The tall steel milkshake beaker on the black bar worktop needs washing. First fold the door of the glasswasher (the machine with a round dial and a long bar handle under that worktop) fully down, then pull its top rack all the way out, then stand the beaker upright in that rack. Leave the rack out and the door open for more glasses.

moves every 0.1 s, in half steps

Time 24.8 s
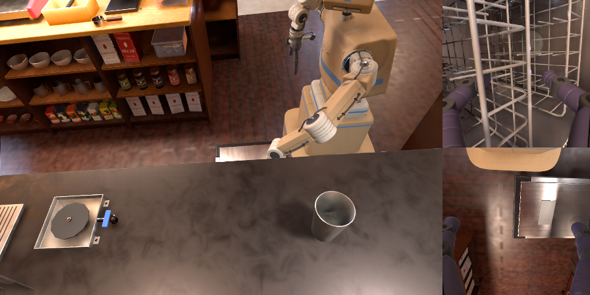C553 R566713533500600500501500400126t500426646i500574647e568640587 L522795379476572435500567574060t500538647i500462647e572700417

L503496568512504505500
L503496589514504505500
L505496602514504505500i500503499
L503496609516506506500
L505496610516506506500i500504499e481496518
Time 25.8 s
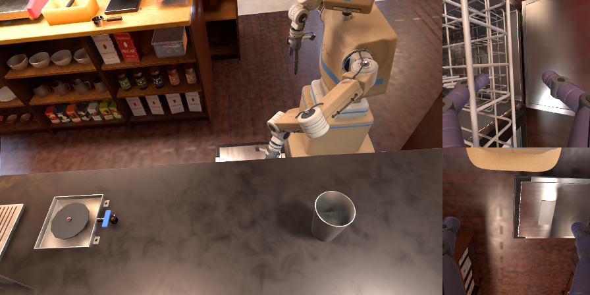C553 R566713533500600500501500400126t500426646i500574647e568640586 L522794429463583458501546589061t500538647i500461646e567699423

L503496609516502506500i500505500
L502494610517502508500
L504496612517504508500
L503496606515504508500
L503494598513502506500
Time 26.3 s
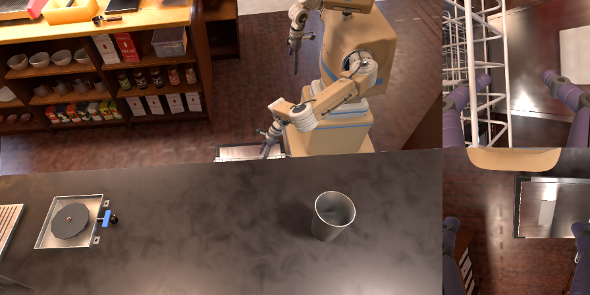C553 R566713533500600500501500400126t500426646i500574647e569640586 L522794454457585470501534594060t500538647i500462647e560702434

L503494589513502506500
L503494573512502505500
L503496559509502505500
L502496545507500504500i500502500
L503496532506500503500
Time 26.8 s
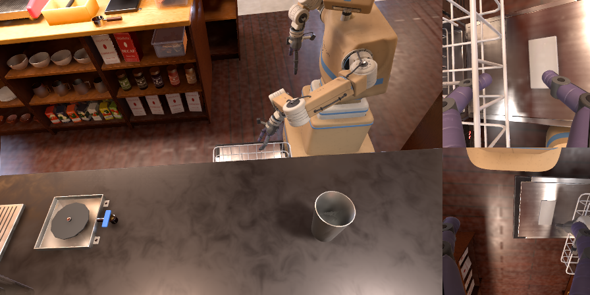C553 R566713533500600500501500400126t500426646i500574647e569640586 L522794474452585479500524597058t500538647i500464647e556706444

Li500501500
L503492503
L501482484e501482484
L500476476e500470479
L501482482i500502500
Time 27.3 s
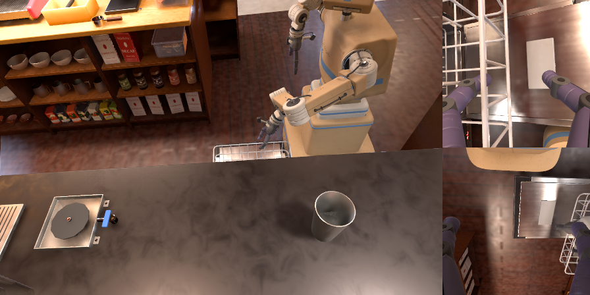C553 R566713533500600500501500400126t500426646i500574647e569640586 L523792474452585480500523597059t500538647i500463647e556703442

L502490491i500499500
Li500498500
L501496501
hold
hold
R503494503 L501492501
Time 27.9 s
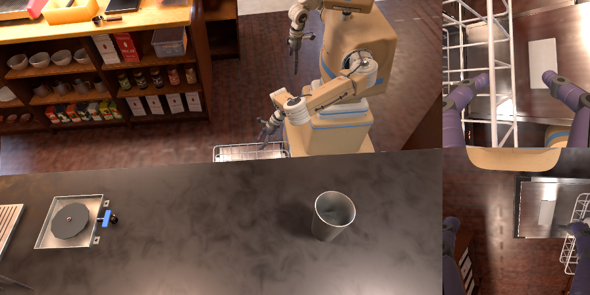C553 R566713533500600500501500400126t500426646i500574647e569640586 L523790472452585480500523597059t500538647i500463647e556702441

R503484503e503488500 L500482500e504490498
R503472503499500501500e506474500 L500470500499500501500e508480497
R503460500e506462500 L501458501e511468497
R503452503e507456498 L503450503e511460497
R501442501e511450497 L501440501e510452495
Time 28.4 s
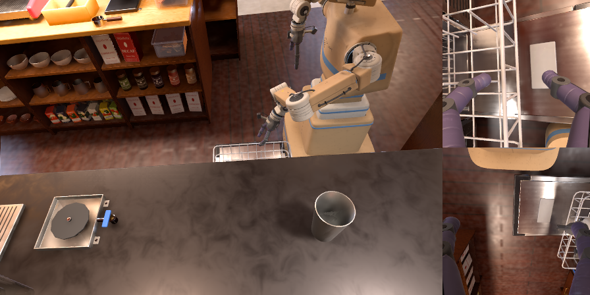C553 R566704533500600500501500400126t500426646i500574647e570633586 L522781472451585480500523597059t500538647i500463647e558695441

R501440501e513450498 L501440501e510450495
R501444501e511452497 L501444501e508452497
R503452503e507456498 L501448501e508454497
R503454503e506458497 L501452501e508456497
R503454503e506458497 L501452501e508456497
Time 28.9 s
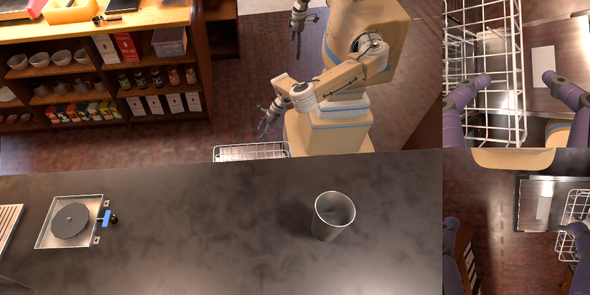C553 R566691533500600500501500400126t500426646i500574647e573620586 L522768472451585480500523597059t500538647i500463647e560683440

R501456501e506458497 L501454501e507456498
R501456501e506458497 L501454501e507456498
R503454503e506458497 L503454503e507458498
R503452503e506458497 L503452503e508458497
R503454503e504458498 L504454501e508458497
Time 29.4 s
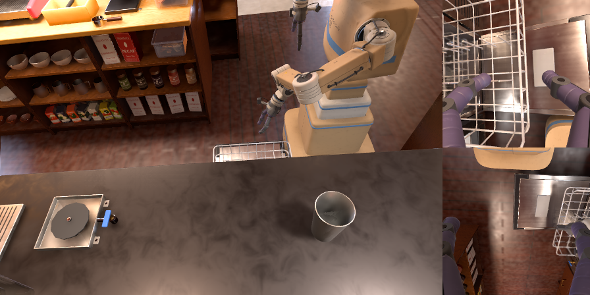C553 R566679533500600500501500400126t500426646i500574647e574609586 L522757472451585480500523597059t500538647i500463647e562672440

R501454501e506458497 L501452501e507456498
R501458501e503460497 L501454501e507458498
R503456503e503458497 L501454501e507456498
R503456503e503458497 L504454501e507456498
R502456504e503458497 L503454503e507458498
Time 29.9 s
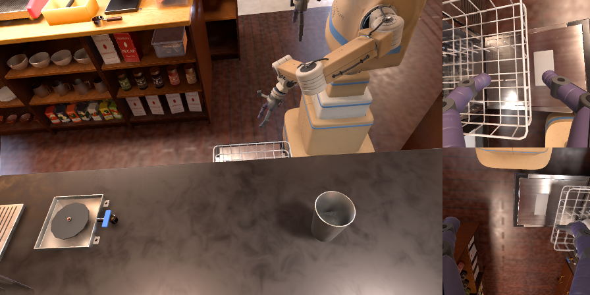C553 R566668533500600500501500400126t500426646i500574647e575597586 L522746472451585480500523597059t500538647i500463647e564661440

R500460503500500500500e500462497 L501460501e507460498
R501470501e497470497 L501472501e507470498
R503484503e499484499 L504484501
R503494503
hold
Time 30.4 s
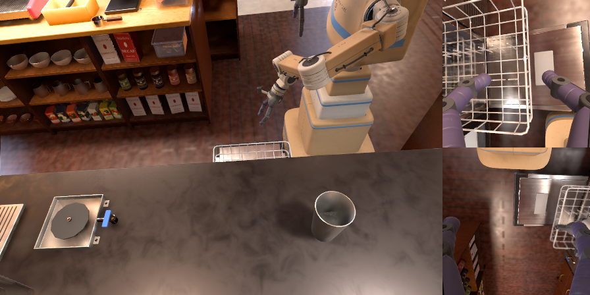C553 R566664533500600500501500400126t500426646i500574647e575591586 L523742472451585480500523597059t500538647i500463647e565655440

hold
hold
L498476493t500506499i500494500
L495458479503502500500t500517499i500482500
L491440457t500528500i500471500
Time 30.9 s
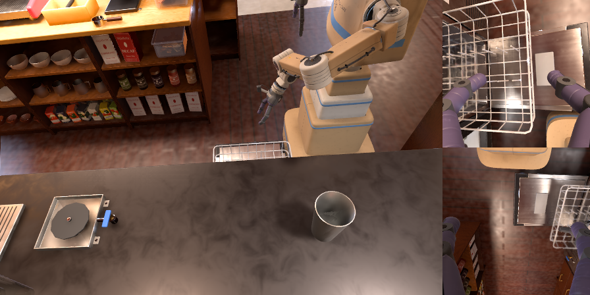C553 R566664533500600500501500400126t500426646i500574647e575591586 L522738470451585481501523597071t500545646i500457647e565653437

L490432440499500501500t500524501i500473500
L491426424496500502500i500482499
L496430418494500503500t500508499
L500428411493498507500
L504430409493496510500
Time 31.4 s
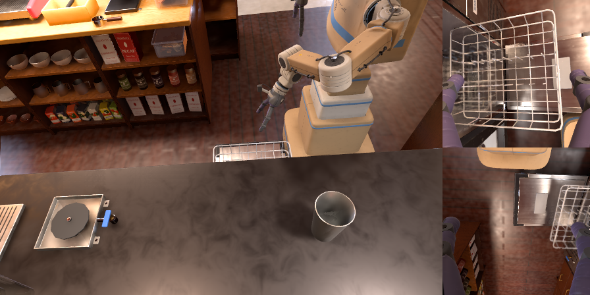C553 R566664533500600500501500400126t500426646i500574647e575591586 L520719448448582478500525597125t500571646i500430647e574641421

L509430410494496513500t500500499
L513432412495494514500t500499500
L519434411497492519500
L526436412498490523500
L533436411501488525500
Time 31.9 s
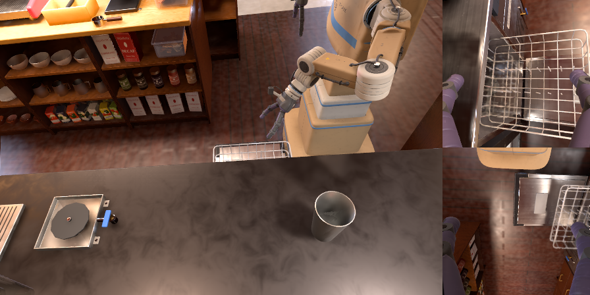C553 R566664533500600500501500400126t500426646i500574647e575591586 L524703425437573472489527596125t500571646i500430647e596636404

L539436413504486528500
L543436415506484529500
L549438417507484531500
L552440420508482529500
L555440423510480528500e636510505
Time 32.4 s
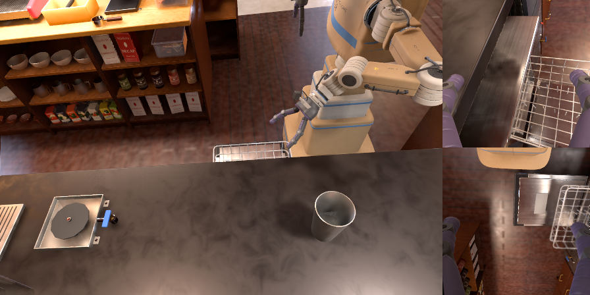C553 R566664533500600500501500400126t500426646i500574647e575591586 L535688402426558466469516594125t500571646i500430647e631636396

L556442424510478528500e624514516
L559442424508476527500
L560446422505474521500
L553440424505472518500
L552442423503470514500
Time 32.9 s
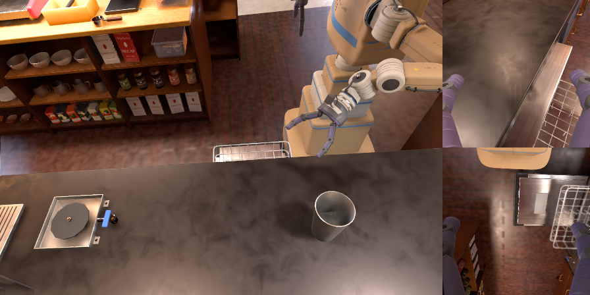C553 R566664533500600500501500400126t500426646i500574647e575591586 L550673382425545452447502585125t500571646i500430646e657639401

L552444423502468510500e523496513
L550442418500464506500e503494503
L547440416500462503500e486486495
L540442415501464501500e474478487
L533450416501464499500e460476485
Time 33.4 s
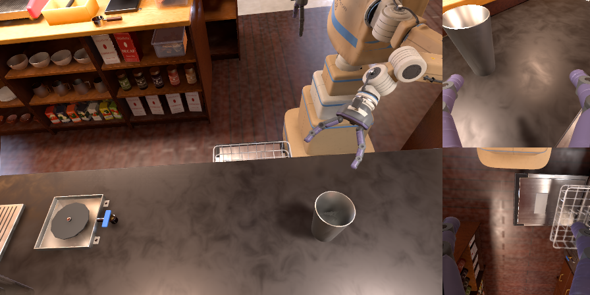C553 R566664533500600500501500400126t500426646i500574647e575591586 L562660360440544433425498566125t500571646i500430646e659636402

L525454422501468496500e451482482
L517460431503472494500e448478483
L509476446503480494500e458476486
L502486459501486496500e464484489
L499494477500492497500
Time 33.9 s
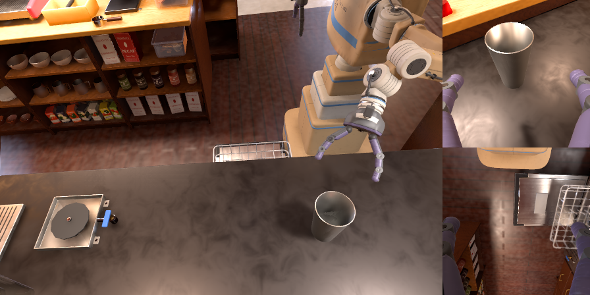C553 R566664533500600500501500400126t500426646i500574647e575591586 L565654344455547424414500551125t500571646i500430646e649631398

hold
hold
hold
L494504486t500495500i500505500
L486514468
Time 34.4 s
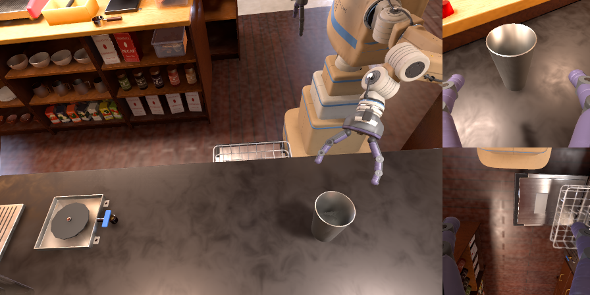C553 R566664533500600500501500400126t500426646i500574647e575591586 L564655341456548424413500550119t500568646i500432647e648631398

L478526447i500505500
L476530437t500497500i500505500
L473532432i500504500
L470532438499500501500t500498500i500503500
L474528449t500498500i500501500
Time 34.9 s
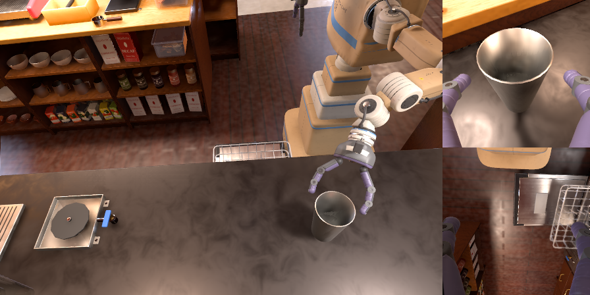C553 R566664533500600500501500400126t500426646i500574647e575591586 L556663325457548424413500550109t500563646i500438647e641632397

L477524457t500494502i500512502
L482516467t500498500i500501500
L486512477t500493501i500512501
L494504489t500502499i500495499
L500498497
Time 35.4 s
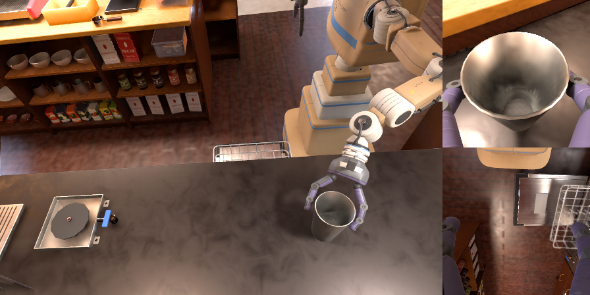C553 R566664533500600500501500400126t500426646i500574647e575591586 L552668318456548424413500550095t500558647i500446648e635633396

hold
L503496503
Lt500492500i500505500
Lt500485500i500511500
Lt500487500i500511500
Li500511500
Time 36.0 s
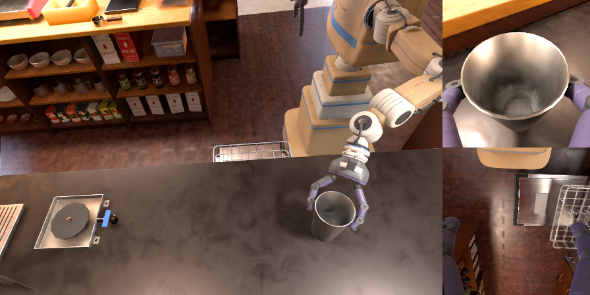C553 R566664533500600500501500400126t500426646i500574647e575591586 L552668318456547424413500550084t500549646i500448647e635633396

Li500510500
Lt500498500i500500499
Lt500501500i500508500
Lt500486499i500529496
Lt500472496i500549487
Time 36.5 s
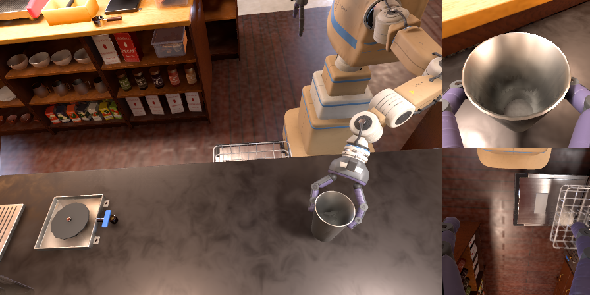C553 R566664533500600500501500400126t500426646i500574647e575591586 L553668318456547424413500550079t500549646i500453647e635633396

Lt500466494i500551484
L503492503t500463492i500554481
L503482503t500463491i500554480
L503470503t500464492
L502460504t500468494i500551483
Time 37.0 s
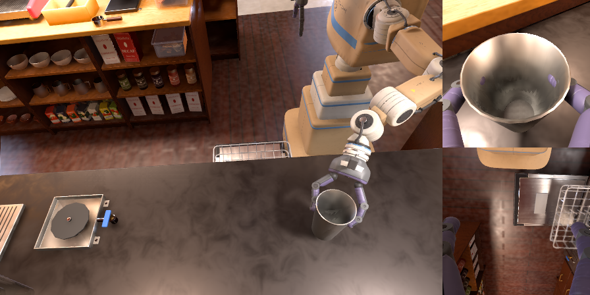C553 R566664533500600500501500400126t500426646i500574647e575591586 L553665318456547424413500550073t500545645i500455646e635633396

L502458504t500471495i500548485
L502470504t500473496i500545487
Lt500475497i500543489
L501494501t500476497i500542489
hold
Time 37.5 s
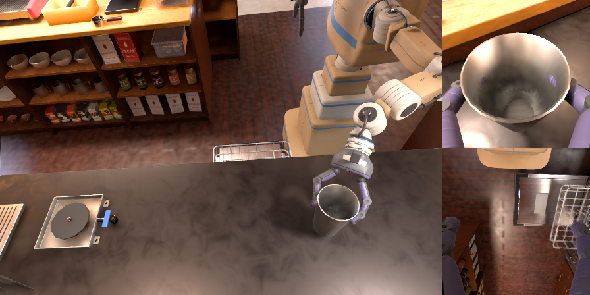C553 R566664533500600500501500400126t500426646i500574647e575591586 L553660318456547424413500550074t500546646i500455646e634632396

Li500541490
L500494508
L491492527500504500500
L483488552500510500500
L478484577500518500500
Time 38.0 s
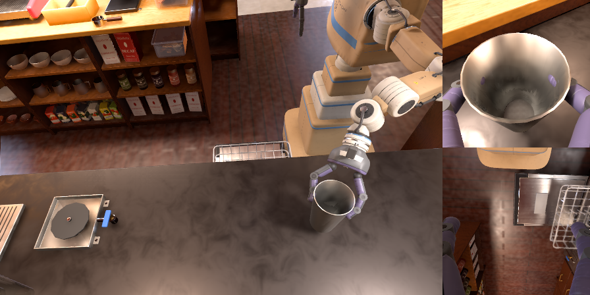C553 R566664533500600500501500400126t500426646i500574647e575591587 L550660323454547425415500552074t500546646i500455647e635632396

L479482594500522500500
L483480604500526500500e528502502
L485478608500530500500e530506506
L485478608501532501500e526504505
L488482608501532499500
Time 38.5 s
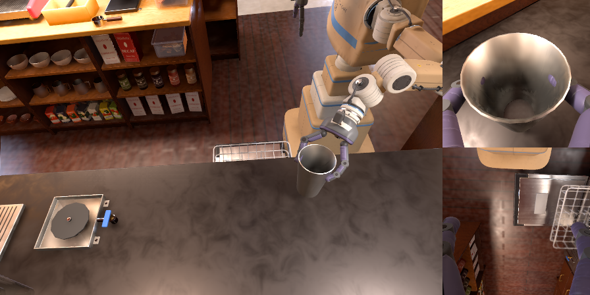C553 R566664533500600500501500400126t500426646i500574647e575591586 L545656346439547435427500569074t500546646i500455647e643632397

L485480608501530499500
L482484611501530501500
L477490609501530501500
L474496609501528499500
L468506609501526499500
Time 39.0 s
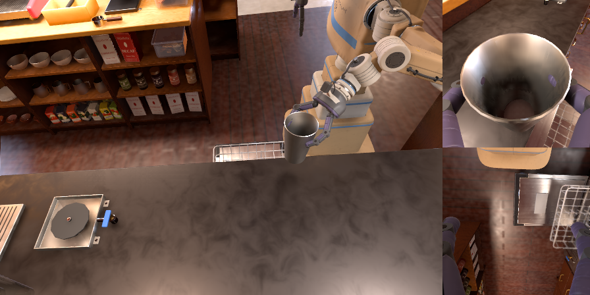C553 R566664533500600500501500400126t500426646i500574647e575591586 L539654377424547455449500586074t500546646i500455647e644631397

L465516604500522500500
L463528599500518500500
L462538595500512500500
L463554585
L465568577
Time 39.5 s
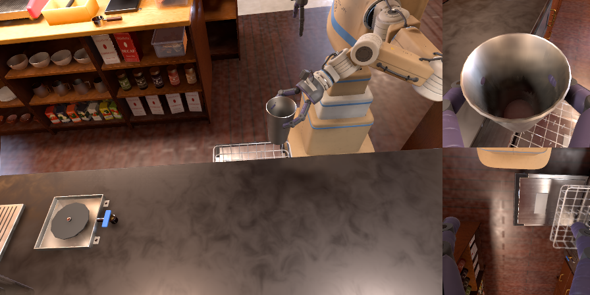C553 R566664533500600500501500400126t500426646i500574647e575591586 L529663401419547465461500592074t500546646i500455647e631633396

L473580565501496499500
L481590556501492499500e422524508
L489596544500488500500e430526512
L496598534499484501500e436534514
L506602529500484500500
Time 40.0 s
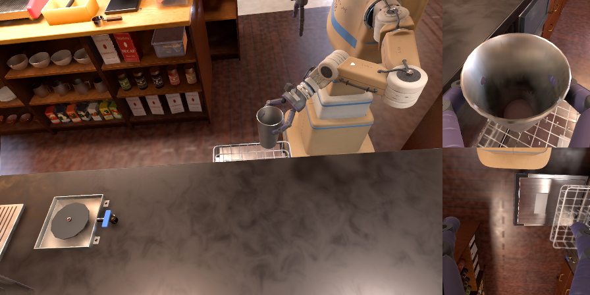C553 R566664533500600500501500400126t500426646i500574647e575591586 L524688413422547459453500588074t500546646i500455647e612640398

L511594524500484500500e464534513
L514576518500486500500e468512511
L512558511500490500500e458488513
L510542507500492500500e453484516
L510540504500492500500e453494519
